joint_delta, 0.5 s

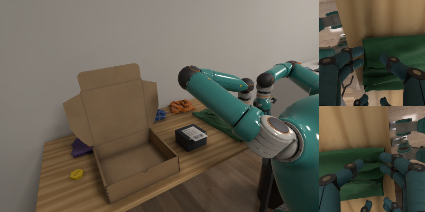R joints 122 64 -68 140 105 -90 -66, 327 -107 861, 0 0 -100, -98 18 -1, 28, tips 0 -23 146, 12 22 146, -12 22 146. L joints 145 49 -93 127 -70 71 91, 341 16 857, 0 0 -100, 98 -21 0, 28, tips 0 23 146, 12 -22 147, -12 -22 147. Torso joints 324. Base. Camera -165 726 1362, 82 -42 -39, -49 -87 -9

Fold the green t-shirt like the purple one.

R495491495504489503502501t500500500i500500500m500500500 L497490494495494496519500t500500500i500500500m500500500 B500500500
